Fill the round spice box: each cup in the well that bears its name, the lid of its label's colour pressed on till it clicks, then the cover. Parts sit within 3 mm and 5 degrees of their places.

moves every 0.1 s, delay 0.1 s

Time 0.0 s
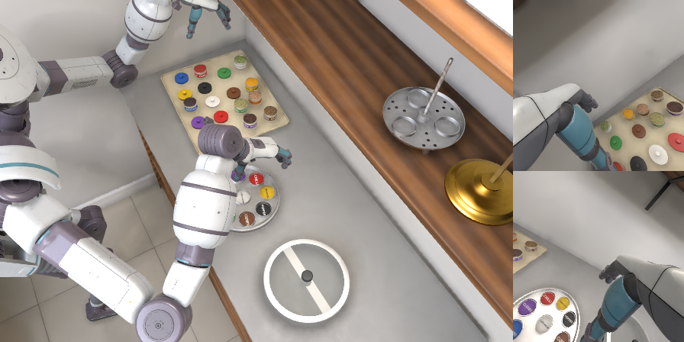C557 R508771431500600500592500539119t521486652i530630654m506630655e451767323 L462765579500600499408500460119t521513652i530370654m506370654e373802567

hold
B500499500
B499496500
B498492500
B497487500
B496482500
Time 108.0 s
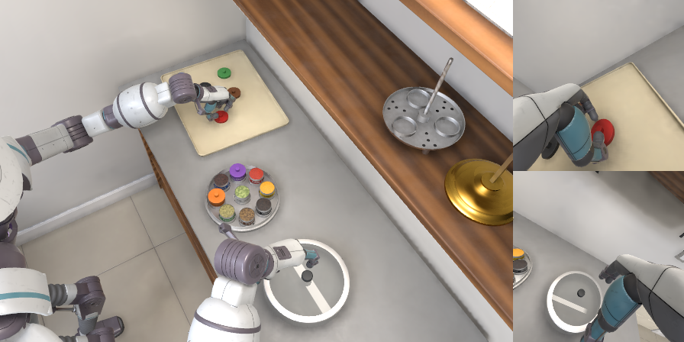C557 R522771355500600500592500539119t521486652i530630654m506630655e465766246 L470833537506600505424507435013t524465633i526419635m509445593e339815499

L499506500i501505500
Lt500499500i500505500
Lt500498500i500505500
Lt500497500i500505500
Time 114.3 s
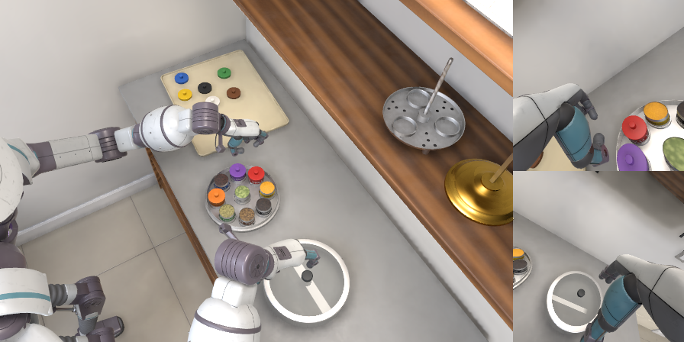C557 R522771355500600500592500539119t521486652i530630654m506630655e465766246 L497812483506600503411507454019t524470633i525415635m509446590e372815488

L473500560500495500500
L473503560500495500500
L473505560500495500500
L472508559500495500500
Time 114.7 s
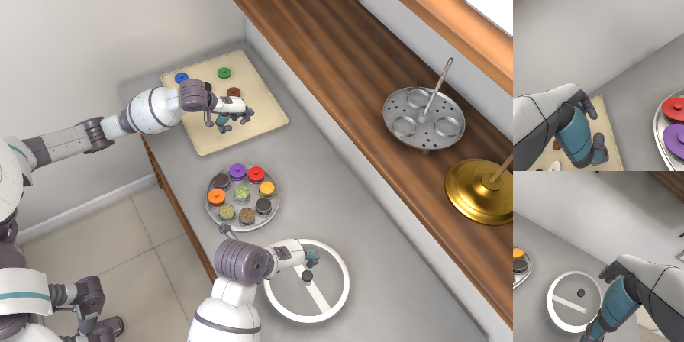C557 R522771355500600500592500539119t521486652i530630654m506630655e465766246 L485811507506600503415507448018t524469633i525415635m509445593e358813496

L473509559501495501500e468491517
L473511558501495500500
L473513558500495500500
L473517557500495500500
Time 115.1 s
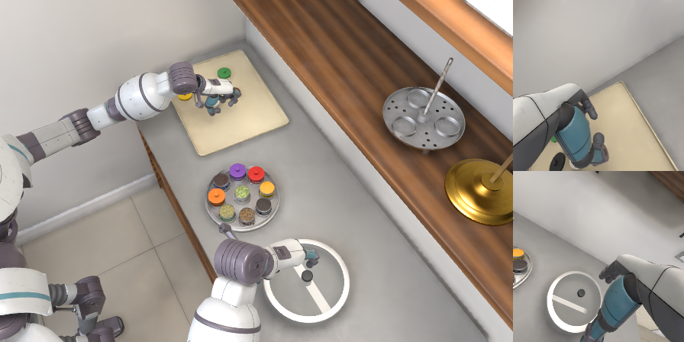C557 R522771355500600500592500539119t521486652i530630654m506630655e465767246 L474815530505600504418507443018t524469633i525415635m509445593e345810503

L475521555500494500500
L480524544501495500500
L486524531501496500500
L493521516501497500500
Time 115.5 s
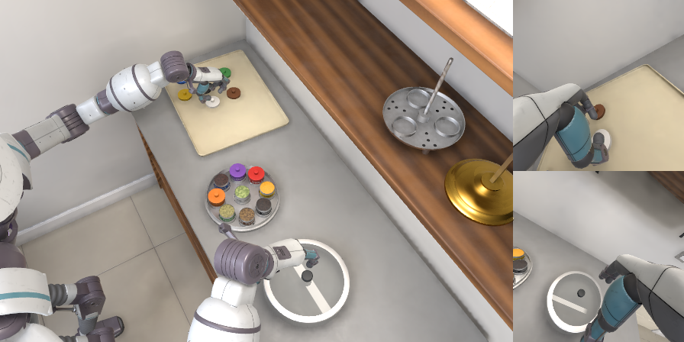C557 R522771355500600500592500539119t521486652i530630654m506630655e465767246 L463823552505600504423506437018t524469633i525415635m509445593e336808505

L497516506
L500510500
L500506500
hold
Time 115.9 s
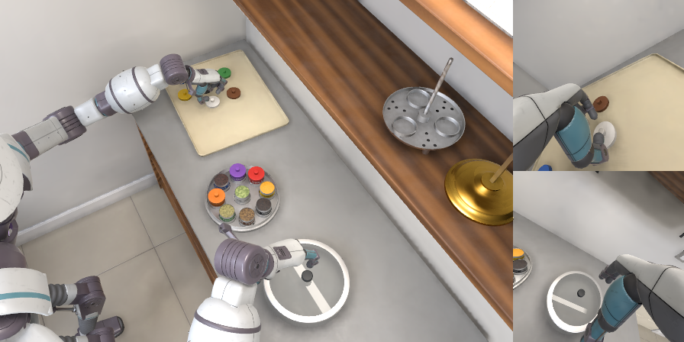C557 R522771355500600500592500539119t521486652i530630654m506630655e465767246 L461829556505600504424507435018t524469633i525415635m509445593e333810504

hold
hold
L500506500t500499500i500501500
L499511500t500495500i500504500
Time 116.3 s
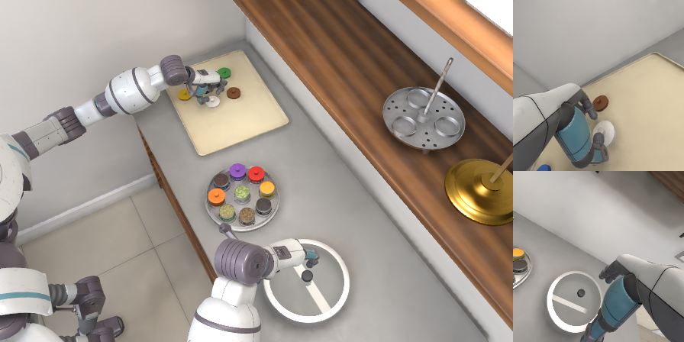C557 R522771355500600500592500539119t521486652i530630654m506630655e465767247 L461830556505600505424507435018t524469633i525415635m509445593e333810504

L499514500
L500510501i500504500
L500506500i500504500
L500502500i500504500
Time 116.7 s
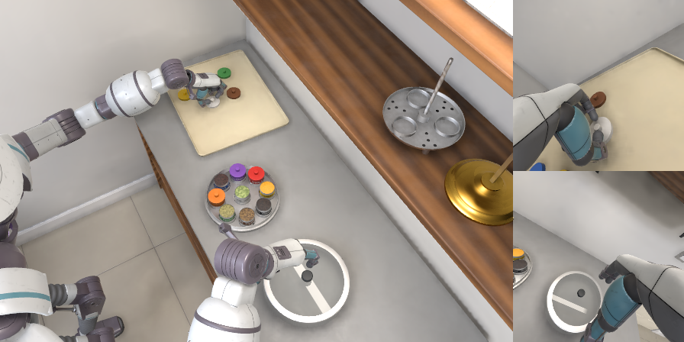C557 R522771355500600500592500539119t521486652i530630654m506630655e465767247 L461835556505600505424507435012t524464633i526419635m509445593e333811503

Lt500499500i500504500
Lt500498500i500504500
Lt500497500i500504500
Lt500497500i500505500
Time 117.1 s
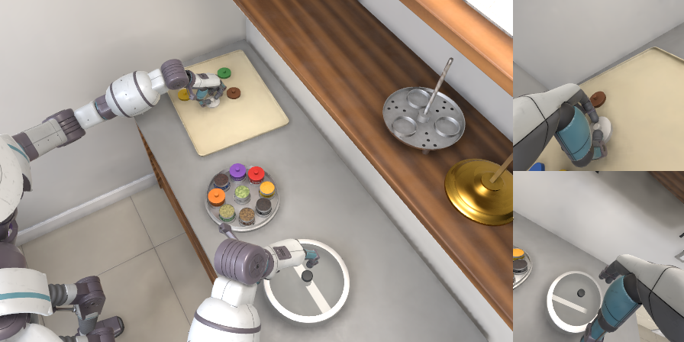C557 R522771355500600500592500539119t521486652i530630654m506630655e465767247 L461835556505600505424507435007t524462633i526424635m509445593e332812503

Lt500497500i500505500
Lt500497500i500505500
Lt500501500i500500499
Lt501498499i501502499m500500499
Lt501496497i501504497m500501496
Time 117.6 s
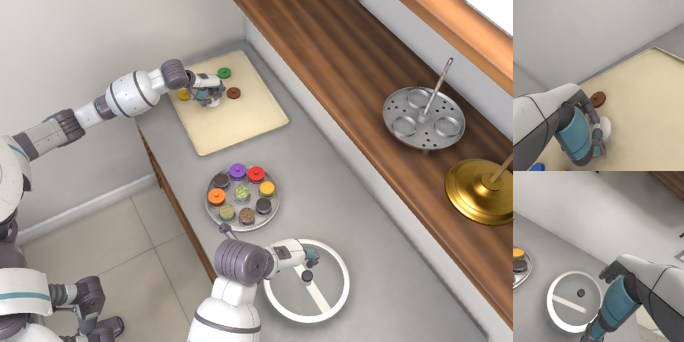C557 R522771355500600500592500539119t521486652i530630654m506630655e465767247 L461835556505600505424507435003t524460633i527428636m509445593e332812503

Lt501494497i501506497
Lm500500496
L500496500t501494498i501506498m500500496
L500490500m500500496
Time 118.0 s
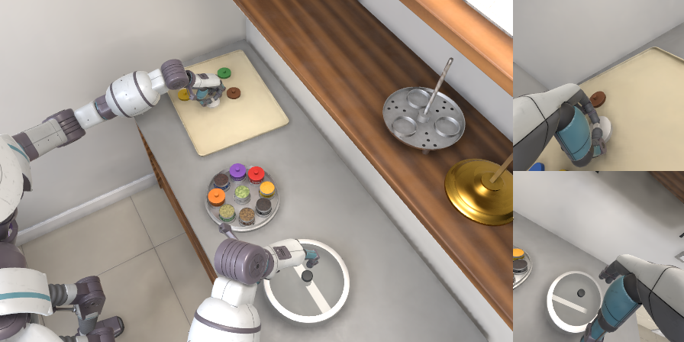C557 R522771355500600500592500539119t521486652i530630654m506630655e465767247 L461835556505600505424507435001t524459632i527429634m509446589e332812503

L502480495m500500496
L504472486500502500500m500500496
L508469472500504500500
L511472457500506500500m500500496
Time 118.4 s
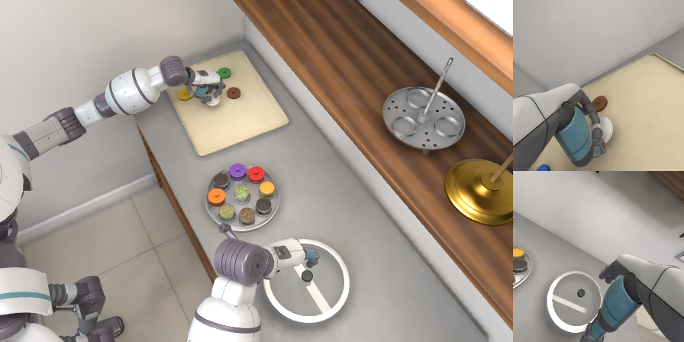C557 R522771355500600500592500539119t521486652i530630654m506630655e465767247 L462828554505600505424507436001t524459632i527430635m509446583e334810504

L515477445500506500500
L517481440500507500500
L517485439499507501500m500498498e519503494
L517487440499507501500e520503494
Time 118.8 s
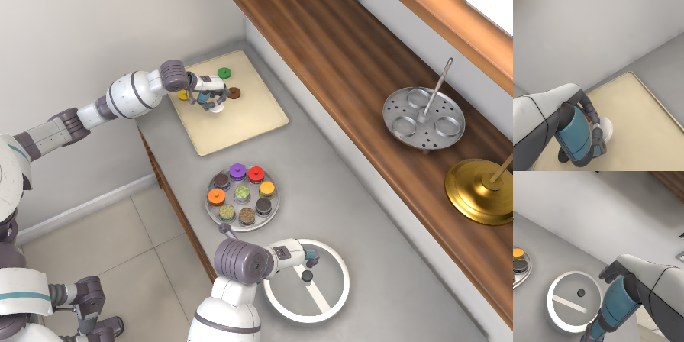C557 R522771355500600500592500539119t521486652i530630654m506630655e465767247 L468818534506600505419508442001t524459632i527430635m509446580e338811503

L517488439499507500500
L517491438499507500500
L517491438499507500500
L517493439500507501500
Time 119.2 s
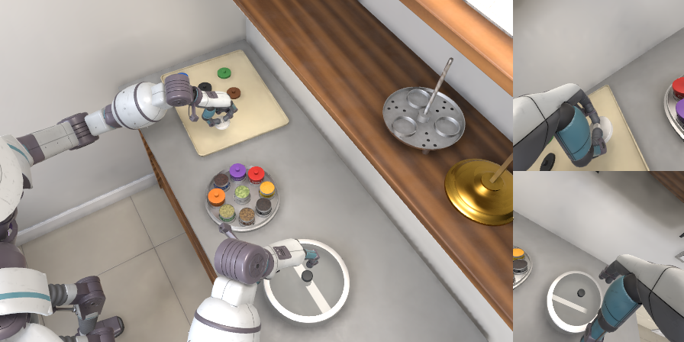C557 R522771355500600500592500539119t521486652i530630654m506630655e465767247 L475814509506600504414507450002t524459632i527430635m509444578e347813499

L517495438500507501500
L517496438499507500500
L517497438499507500500
L517499438499507500500
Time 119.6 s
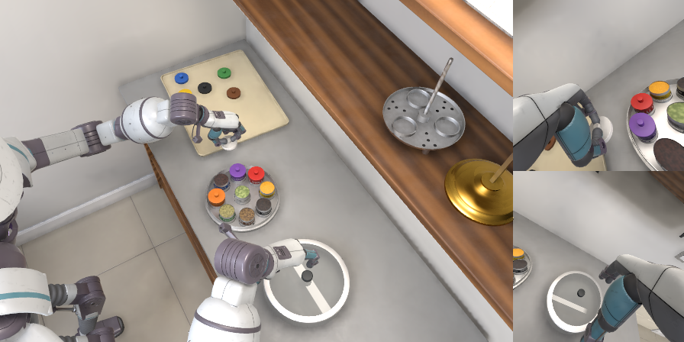C557 R522771355500600500592500539119t521486652i530630654m506630655e465766247 L482811485506600503409507459002t524459632i527430635m509444578e358817493

L517502438500507500500
L517506438500507500500e527507477
L516510445499506500500e522507479
L512515456499506500500
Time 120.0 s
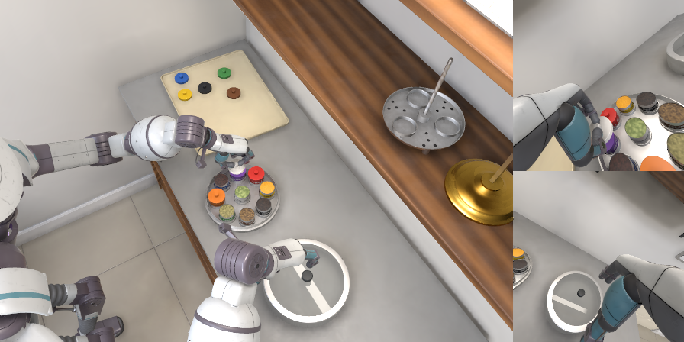C557 R522771355500600500592500539119t521486652i530630654m506630655e465766247 L490812460506600503406507468002t524459632i527430635m509444578e370820484

L508517472
L504515486500503500500
L501512495
L500507500
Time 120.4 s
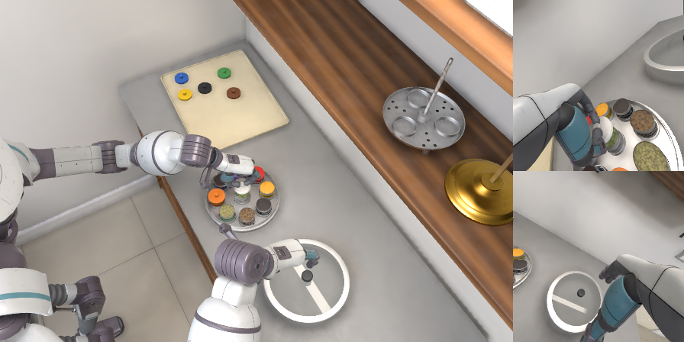C557 R522771355500600500592500539119t521486652i530630654m506630655e465767247 L494818446506600502404506473002t524459632i527430635m509444578e374823478

L500504500
hold
hold
hold
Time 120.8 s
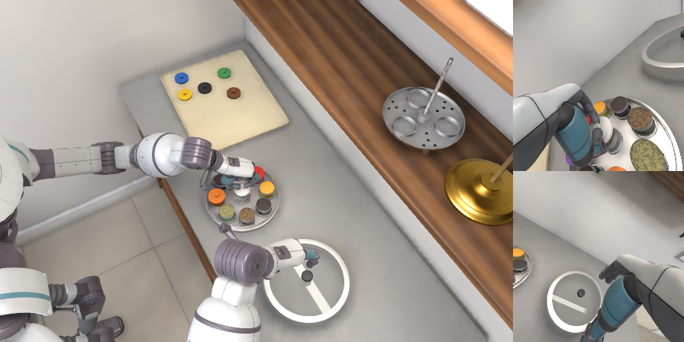C557 R522771355500600500592500539119t521486652i530630654m506630655e465767247 L494820446506600502404506474002t524459632i527430635m509444578e373824478

L499505501
L499511501
L499515501
L500514501
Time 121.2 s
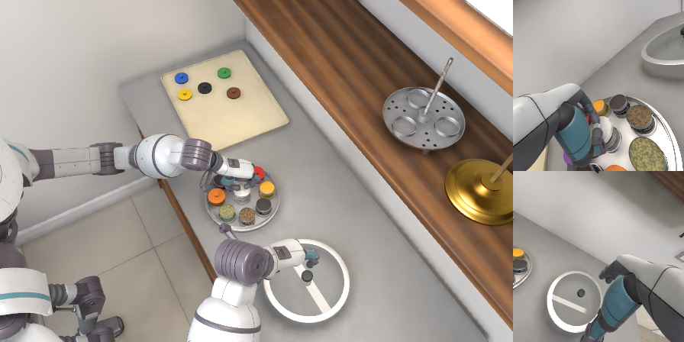C557 R522771355500600500592500539119t521486652i530630654m506630655e465767247 L494823446506600502404506474002t524459632i527430635m509444578e372824478

L500512500
L500510500
L500508500
L500509500
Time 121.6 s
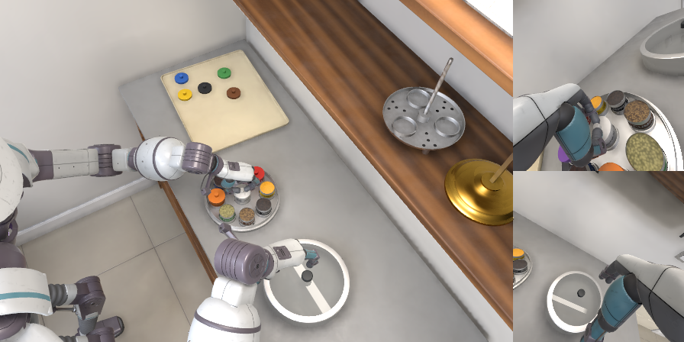C557 R522771355500600500592500539119t521486652i530630654m506630655e465767247 L494827446506600502404507474002t524459632i527430635m509444578e370826477

L500512500
L500514500
hold
hold
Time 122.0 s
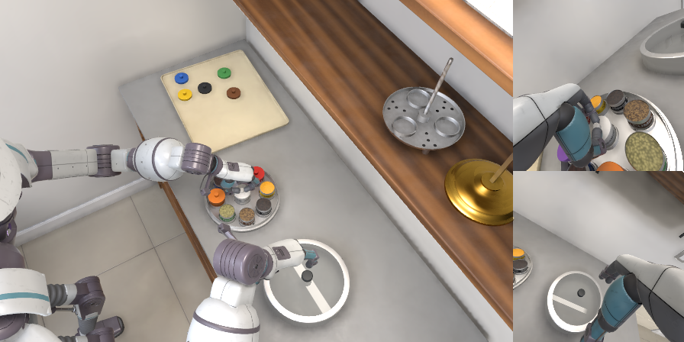C557 R521771355500600500592500539119t521486652i530630654m506630655e465766246 L493827447507600502404507474002t524459631i527429634m509444578e369826477

L501508500t501495500i501505499
L501503499t500498500i500502500
L501499499t500501500i500499500
L500495499
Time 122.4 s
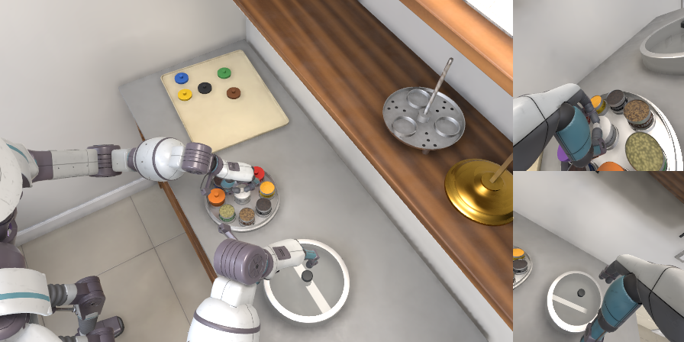C557 R522771355500600500592500539119t521486652i530630654m506630655e465767246 L493827446506600502404506474002t524459631i527429634m509444578e369826477

L500489500t500501500
L500482501t500501500i500499500
L499474508500499500500t500503500i499497500
L499470518500498500500t500508501i498490500m500501504
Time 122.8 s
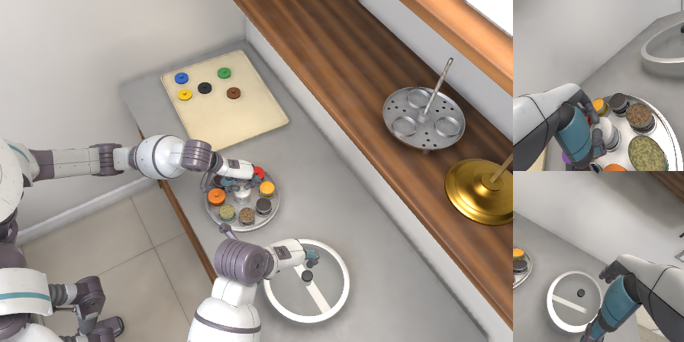C557 R522771355500600500592500539119t521486652i530630654m506630655e465767246 L494822447506600502404507474005t524461632i527427634m509444578e371825477

L497473539500495500500t500509501i498489500m500501507e499484520
L496480556500494500500t500505501i499491501m500500507
L495488568500493500500m500500507
L495493570500493500500m500500507
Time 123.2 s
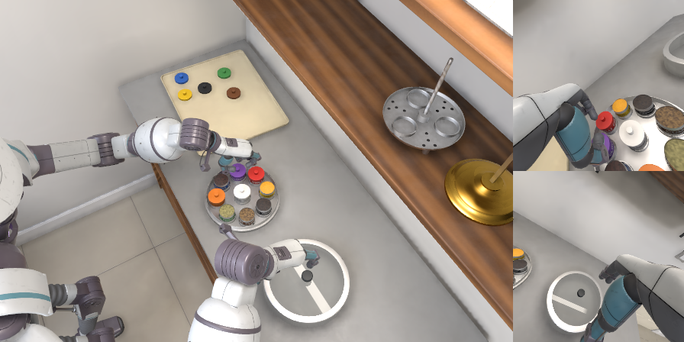C557 R522771355500600500592500539119t521486652i530630654m506630655e465766246 L492812464506600502406507468019t524469633i526416635m509444585e371819484

L495497570500493500500m500501506
L495499570500493500500
L495502570500493500500m500501502
L495503570500493500500
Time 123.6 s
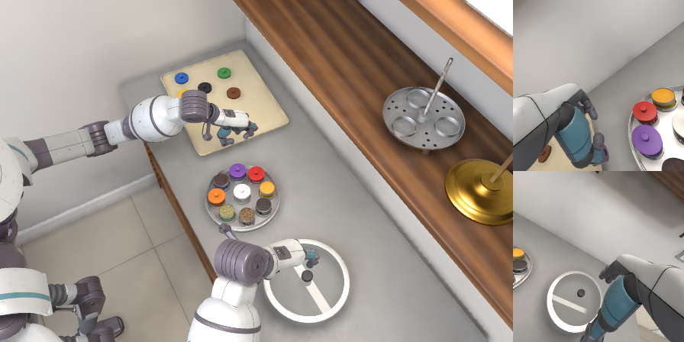C557 R522771355500600500592500539119t521486652i530630654m506630655e465767246 L489811492506600502409506459018t524469633i526415635m509445592e364815493

L494505569501493500500e483487518
L494506569501493499500
L495507569501493499500
L495509569501494499500
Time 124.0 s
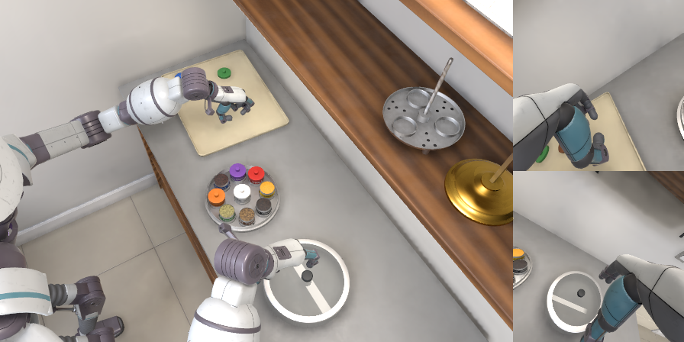C557 R522771355500600500592500539119t521486652i530630654m506630655e465766246 L486813520506600503414506450018t524469633i526415635m509446593e358810499

L496511568501494500500
L495513569501493500500
L496516568501493499500
L495520564501493499500
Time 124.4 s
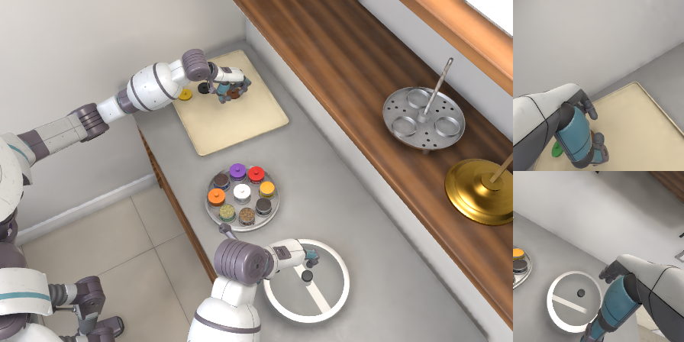C557 R522771355500600500592500539119t521486652i530630654m506630655e465766246 L484818548505600503418506442018t524469633i526415635m509446593e356805503

L496522552501494499500
L498523536501495500500
L499521519501496500500
L500516507
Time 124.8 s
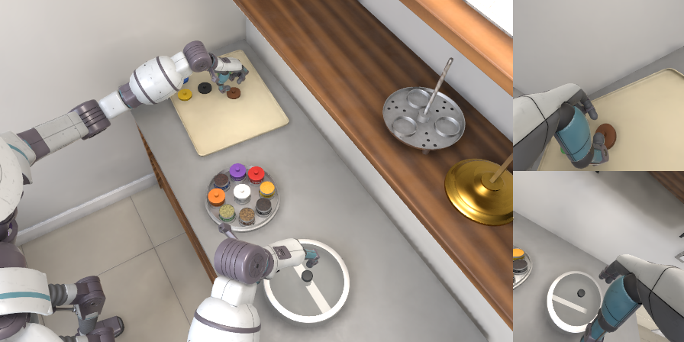C557 R522771355500600500592500539119t521486652i530630654m506630655e465766246 L482826567505600503423506436018t524469633i526415635m509446593e357803505

L501510500501498499500
L501506499
L500503499501500500500
hold
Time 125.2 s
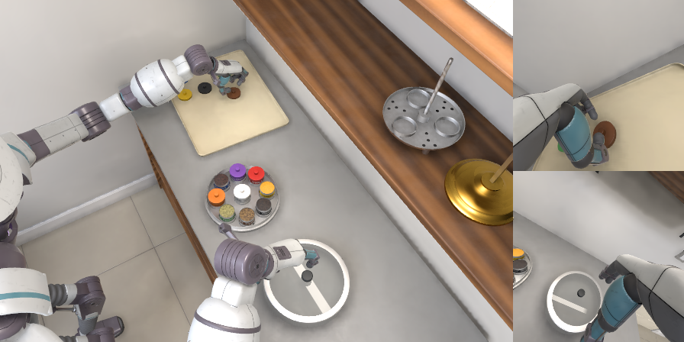C557 R522771355500600500592500539119t521486652i530630654m506630655e465766246 L482830568506600504425507435018t524469633i526415635m509446593e357804504

hold
hold
L500505500t500497501i500503500
L500511500t500496501i500505500
L500513500t500496500
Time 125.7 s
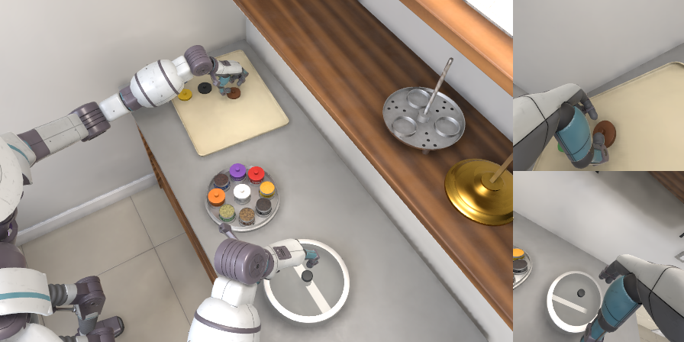C557 R522771355500600500592500539119t521486652i530630654m506630655e465766246 L482831568505600505424507435017t524469633i526416635m509446593e357804504

L500510500t500497500i500505500
Lt500498500i500505500
L500503499t500498500i500505500
Lt500498500i500505500
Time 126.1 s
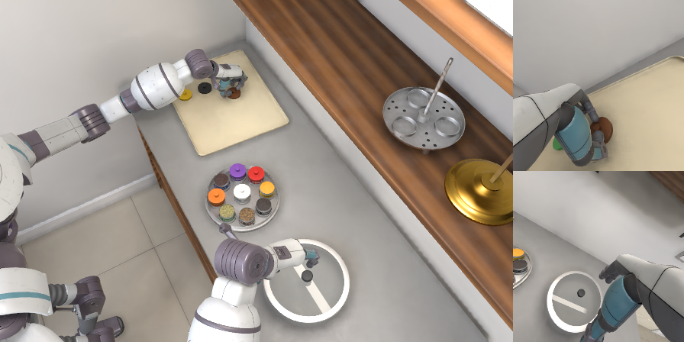C557 R522771355500600500592500539119t521486652i530630654m506630655e465766246 L481835568505600505424507435010t524464633i526422635m509446593e356806503

Lt500497500i501505500
Lt500497500i501505500
Lt500496500i501505500
Lt500496500i500501500
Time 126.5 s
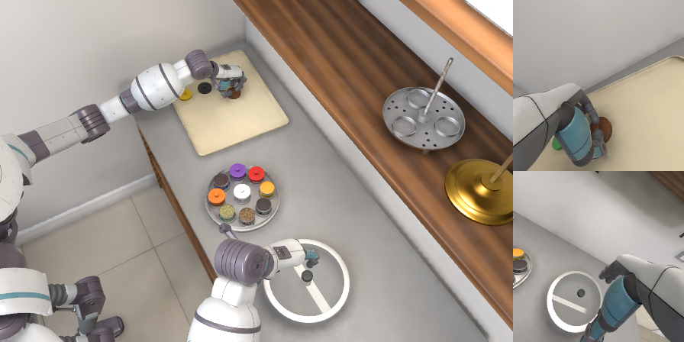C557 R522771355500600500592500539119t521486652i530630654m506630655e465766246 L482835568505600505424507435004t524461634i527428636m509446593e357806503

Lt500499499i500501499
Lt501497498i501504498m500500497
Lt501495497i501507496m500501496
Lt501494497
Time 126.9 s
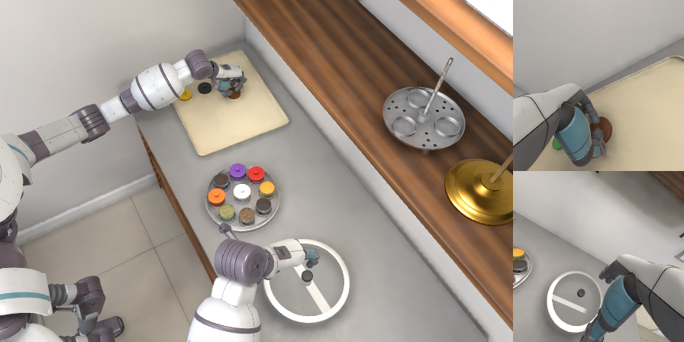C557 R522771355500600500592500539119t521486652i530630654m506630655e465766246 L482835568505600505424507435002t524460633i527429636m509446592e356806503

Lt501493497i501507497m500500496
Lm500500496
L500496500m500500496
L500489500m500500496
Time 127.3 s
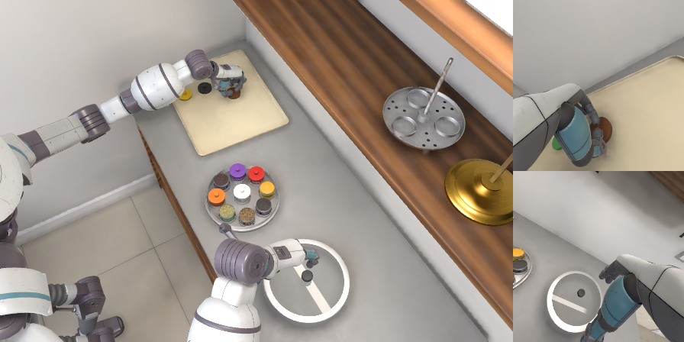C557 R522771355500600500592500539119t521486652i530630654m506630655e465766246 L482835568505600505424507435001t524460633i527430635m509446587e356806503

L500481495
L501474484500502500500m500500496
L503472468500504500500
L505474452500506500500e495501501
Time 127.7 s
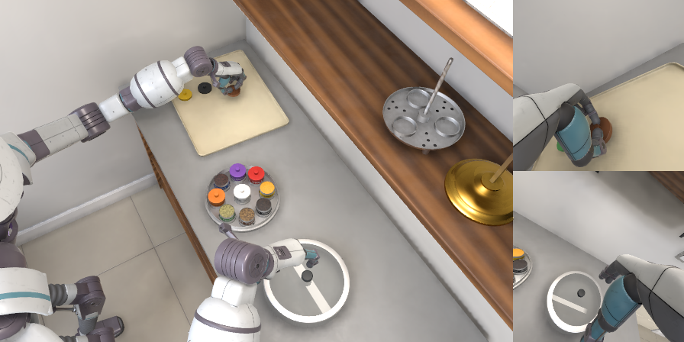C557 R522771355500600500592500539119t521486652i530630654m506630655e465766247 L482829565505600505424507436001t524460633i527430635m509446582e356805504

L506479441500507500500m500499498
L506483437499508501500
L506486436499508501500
L506488435499508501500m500498499
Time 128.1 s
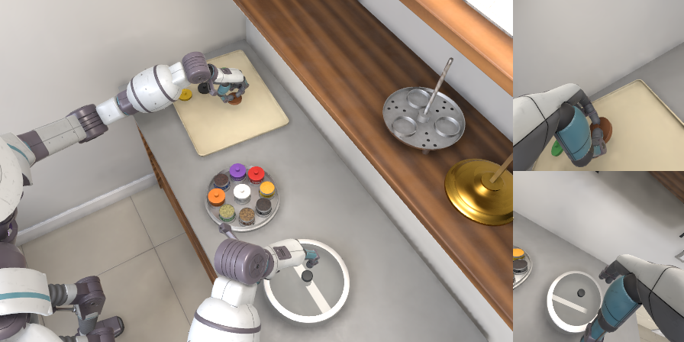C557 R522771355500600500592500539119t521486652i530630654m506630655e465767247 L484819544506600505418508443001t524460633i527430635m509446579e355807503

L506490434499508500500
L507491435499507500500
L507492435499507501500
L507493434499508501500
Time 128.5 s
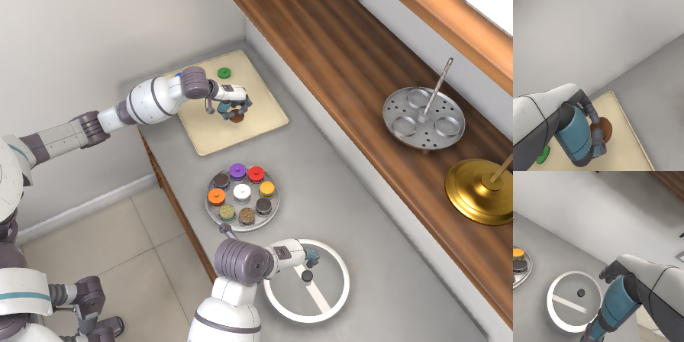C557 R522771355500600500592500539119t521486652i530630654m506630655e465767247 L487815518507600504413508452002t524460633i527430635m509444578e357811499

L506494435499508501500
L506495434499508500500
L507495434499508500500
L507497434500508501500e520506484
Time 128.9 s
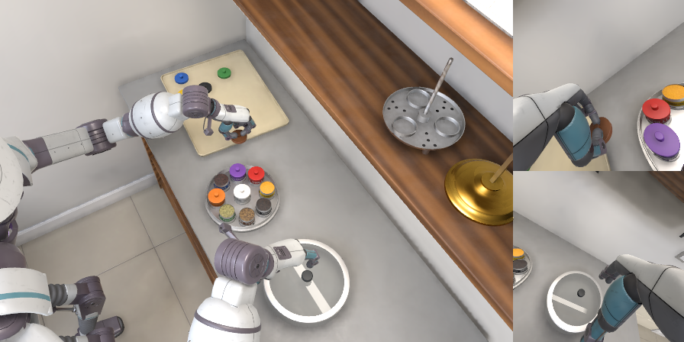C557 R522771355500600500592500539119t521486652i530630654m506630655e465766247 L491812492507600503408508461002t524460633i527430635m509444578e363815493

L507498435500507501500e521505483
L506498435500507500500e522507481
L506499435499508500500e522509478
L506502435499508500500e523508476
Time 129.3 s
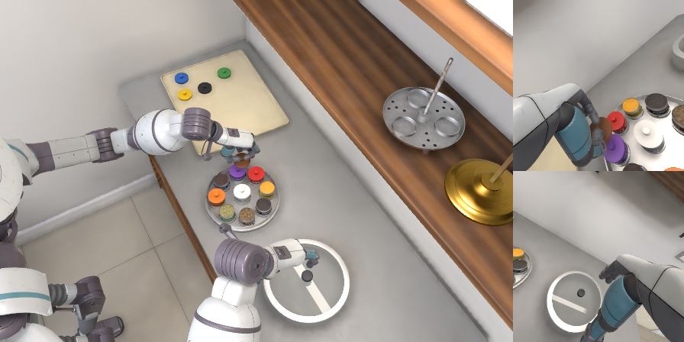C557 R522771355500600500592500539119t521486652i530630654m506630655e465766247 L494811465507600503405508471002t524460633i527430635m509444578e371817486

L507503435499508500500
L507507435500507500500
L506510442500507500500
L504514453499506500500
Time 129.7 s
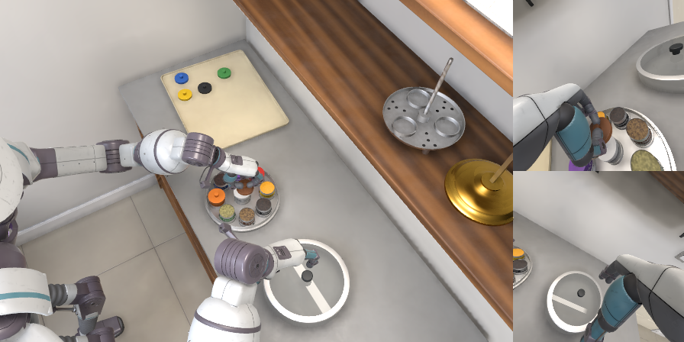C557 R522771355500600500592500539119t521486652i530630654m506630655e465767247 L497812439507600502402507481002t524460633i527430635m509444578e381821476

L503515470499505500500
L501514485499504500500
L500511495
L500508499
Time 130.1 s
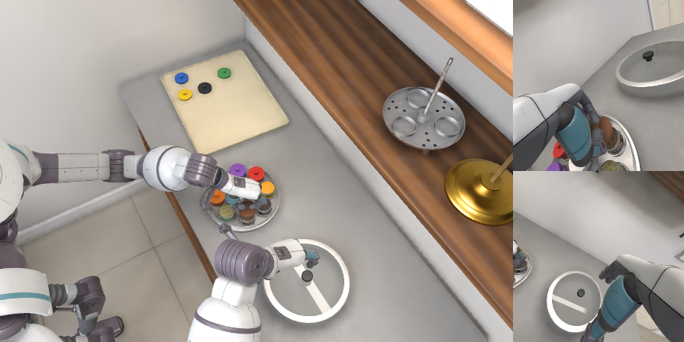C557 R522771355500600500592500539119t521486652i530630654m506630655e465767247 L499818425507600501401507488002t524460633i527430635m509444578e383824470

L500504500
hold
hold
hold
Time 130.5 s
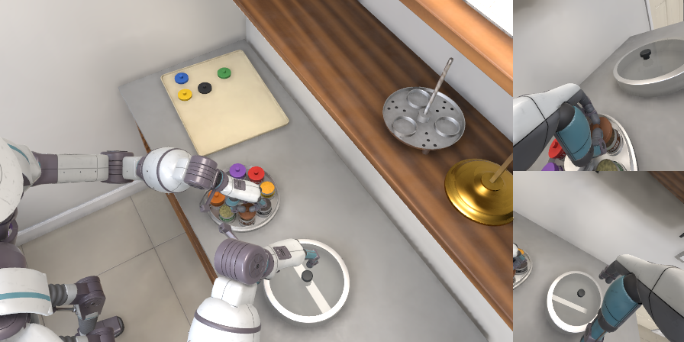C557 R522771355500600500592500539119t521486652i530630654m506630655e465767247 L499820424507600500401507489002t524460633i527430635m509444578e382825469

L500506501
L499512501
L499516500
L499514500
L499512500
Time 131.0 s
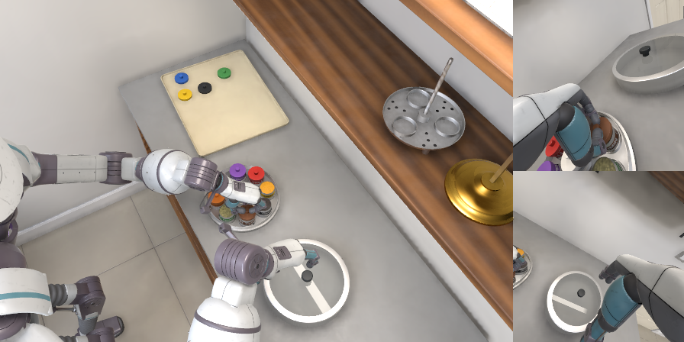C557 R522771355500600500592500539119t521486652i530630654m506630655e465767247 L499824424507600500401507489002t524460633i527430635m509444578e380826469

L500509500
L500508500
L500511500
L501513500
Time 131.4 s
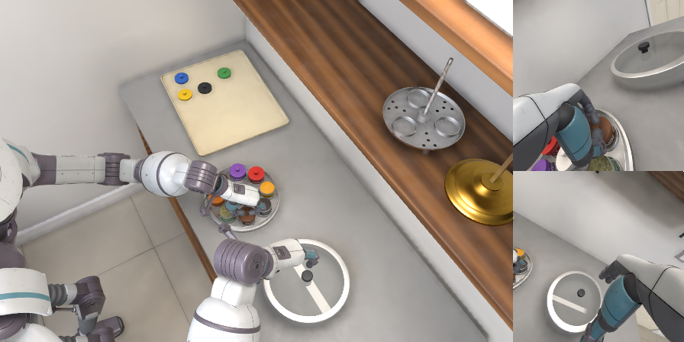C557 R522771355500600500592500539119t521486652i530630654m506630655e465767247 L498827424508600500401508489002t524460632i527430635m509444578e378827469

L501515500e496502502
Le496501502
L501514500
hold
